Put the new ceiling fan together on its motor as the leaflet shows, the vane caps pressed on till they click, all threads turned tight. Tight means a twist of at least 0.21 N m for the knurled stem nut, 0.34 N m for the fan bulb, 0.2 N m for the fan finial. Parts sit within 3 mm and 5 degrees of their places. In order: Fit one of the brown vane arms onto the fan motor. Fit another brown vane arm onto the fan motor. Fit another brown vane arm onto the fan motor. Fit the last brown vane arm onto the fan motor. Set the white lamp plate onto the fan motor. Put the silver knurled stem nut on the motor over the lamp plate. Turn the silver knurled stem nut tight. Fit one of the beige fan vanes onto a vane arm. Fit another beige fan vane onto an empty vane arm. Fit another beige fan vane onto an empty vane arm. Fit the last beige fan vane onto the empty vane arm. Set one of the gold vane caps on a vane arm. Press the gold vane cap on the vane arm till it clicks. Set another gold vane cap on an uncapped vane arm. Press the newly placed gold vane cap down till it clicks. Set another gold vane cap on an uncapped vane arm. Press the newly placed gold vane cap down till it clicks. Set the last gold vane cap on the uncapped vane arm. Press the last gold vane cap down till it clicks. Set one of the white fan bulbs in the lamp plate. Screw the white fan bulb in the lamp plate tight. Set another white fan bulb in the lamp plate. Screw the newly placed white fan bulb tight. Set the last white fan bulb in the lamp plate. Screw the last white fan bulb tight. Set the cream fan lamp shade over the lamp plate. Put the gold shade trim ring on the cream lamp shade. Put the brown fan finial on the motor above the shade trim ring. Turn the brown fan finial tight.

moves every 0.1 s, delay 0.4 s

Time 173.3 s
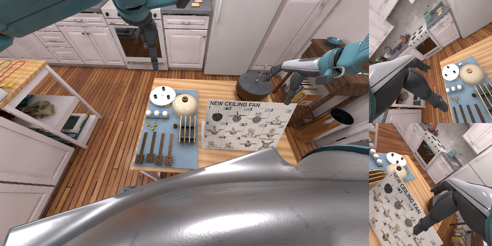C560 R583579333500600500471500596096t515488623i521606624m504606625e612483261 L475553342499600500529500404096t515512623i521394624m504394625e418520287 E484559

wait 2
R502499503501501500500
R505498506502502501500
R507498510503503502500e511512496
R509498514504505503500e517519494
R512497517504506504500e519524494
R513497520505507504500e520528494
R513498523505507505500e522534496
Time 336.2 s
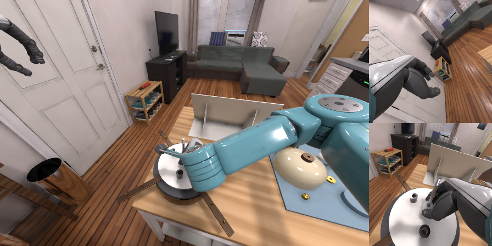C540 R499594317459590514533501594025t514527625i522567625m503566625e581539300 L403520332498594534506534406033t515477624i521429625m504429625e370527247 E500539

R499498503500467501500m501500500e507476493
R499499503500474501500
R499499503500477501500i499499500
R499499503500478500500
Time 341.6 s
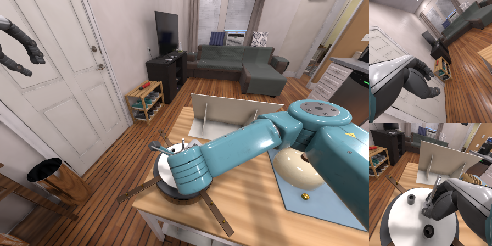C540 R499594317466590527562500578020t516529624i522563625m504564625e569543302 L403520332498594534506534406033t515477624i521429625m504429625e370527247 E500539

R502500503500459500500t500498500i500502499m500502500
R502500503499450500500t499498500i500503500m500503500e562489479
R501500503499447500500t499497500
R500500503500448501500t500498500i500503500e538485480
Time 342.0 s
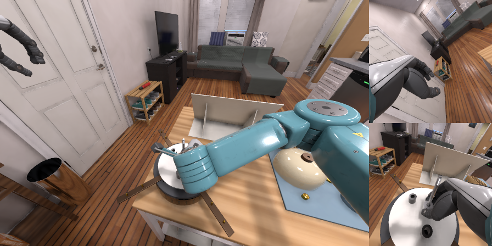C540 R499594317461590520545500589023t516527624i522565626m504565625e576541301 L403520332498594534506534406033t515477624i521429625m504429625e370527247 E500539

R499499503500457501500t500499500m500501500
R499498503500468502500e505476494
R499498502500475501500m500501500
R500499502500477501500
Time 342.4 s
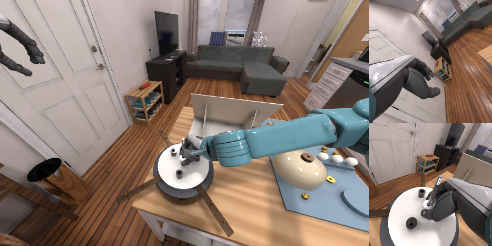C540 R499595317458591491482501598028t515525624i522567626m504568625e594538295 L403520332498594534506534406033t515477624i521429625m504429625e369527247 E500539

R499500503501476500500e497505503
R498500503501474500500e498530506
R498500501500472500500e497545507
R499500500500470500500e489546508
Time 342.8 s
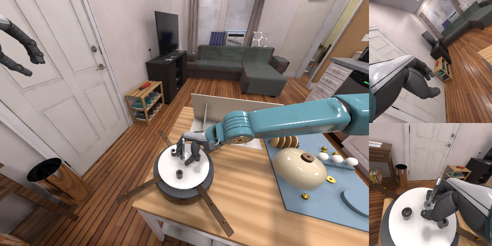C540 R499594317466590472437501577030t515524624i522569625m504569625e597528292 L403520332498594534506534406033t515477624i521429625m504429625e370527247 E500539

R498500500500466500500
R497500500500456500500
R496500500500448501500
R496501499500444501500
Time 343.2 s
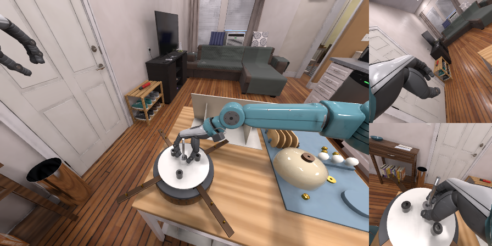C540 R499594317480590461412500547030t515524624i522569625m504569625e595542295 L403519332498594534506534406033t515477624i521429625m504429625e369527247 E500539

R497500498500447500500
R497500498501457499500e433490504
R498500499501470499500
R500499500501484499500
